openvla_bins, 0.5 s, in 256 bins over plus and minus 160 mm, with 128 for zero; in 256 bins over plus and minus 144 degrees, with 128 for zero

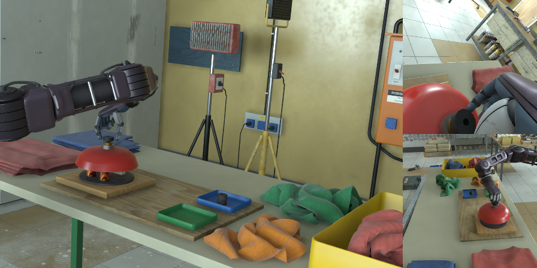R -274 8 1586, -7 98 21, -99 -9 6, 23, tips 12 15 104, 12 64 105, 5 37 62, -8 34 55, -17 32 50. Base. Camera 505, 7 -98 -20

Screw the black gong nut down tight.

128 128 128 127 133 129 48 128 130 128 128 125 128 128 128 128 128 128 128 128 128 128 128 128 128
